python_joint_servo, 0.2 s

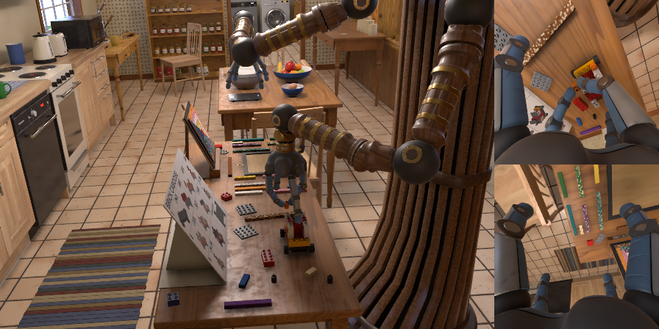R joints 29 66 79 96 -66 -102 -130, 259 -852 1074, 0 0 -100, 98 18 0, 195, tips 0 -110 179, 109 0 179, 0 109 179, -109 0 179. L joints 36 43 -96 108 44 -100 60, 511 -2 885, -1 0 -100, -98 19 1, 10, tips 0 14 178, 115 0 177, 0 -15 178, -119 0 176. Torso joints 482. Base. Camera 1151 1199 1598, -36 -85 -39, -91 41 -4
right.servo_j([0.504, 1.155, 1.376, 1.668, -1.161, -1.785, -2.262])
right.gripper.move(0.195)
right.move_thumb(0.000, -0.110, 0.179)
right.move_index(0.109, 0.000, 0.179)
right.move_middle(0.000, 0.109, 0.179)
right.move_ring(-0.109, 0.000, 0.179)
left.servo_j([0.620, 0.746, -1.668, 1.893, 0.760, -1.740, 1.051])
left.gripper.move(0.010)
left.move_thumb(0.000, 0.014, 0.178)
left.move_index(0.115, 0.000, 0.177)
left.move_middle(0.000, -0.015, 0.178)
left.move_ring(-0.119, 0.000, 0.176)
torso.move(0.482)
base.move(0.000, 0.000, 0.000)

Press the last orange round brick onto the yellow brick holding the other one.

right.servo_j([0.505, 1.155, 1.376, 1.666, -1.161, -1.784, -2.261])
left.servo_j([0.624, 0.743, -1.673, 1.890, 0.754, -1.731, 1.046])
left.gripper.move(0.000)
left.move_thumb(0.000, 0.005, 0.173)
left.move_middle(0.000, -0.001, 0.170)
base.move(0.000, 0.000, -0.001)
